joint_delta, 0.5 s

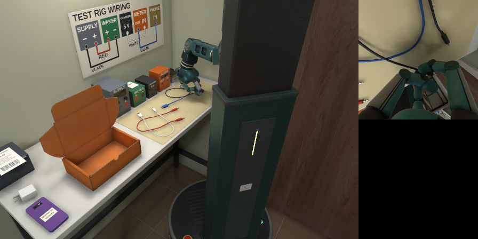R joints -16 -9 93 16 -75 113, 312 43 25, -4 -37 -93, -18 -91 37, 16, tips 0 30 106, 8 5 134, -9 5 134. Torso joints 817. Base. Camera -744 390 641, 80 -20 -57, -24 -97 -1

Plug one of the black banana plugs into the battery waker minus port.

R490426638632470172485t500500500i489494491m511494491
